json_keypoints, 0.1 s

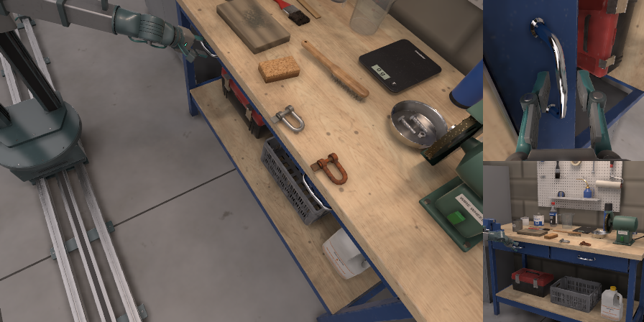R 443 764 49, 0 80 -60, 0 -60 -80, 34. Base. Camera 1266 376 802, -41 30 -86, 50 86 7
{"arm": {"points": [443.9, 668.2, 121.8, 443.5, 780.2, 70.9, 443.5, 747.5, 27.7]}, "base": [0.0, 0.0, 0.000]}

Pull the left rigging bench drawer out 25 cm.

{"arm": {"points": [443.5, 670.0, 120.6, 443.1, 781.9, 69.7, 443.0, 749.3, 26.5]}, "base": [0.2, 0.0, 0.000]}
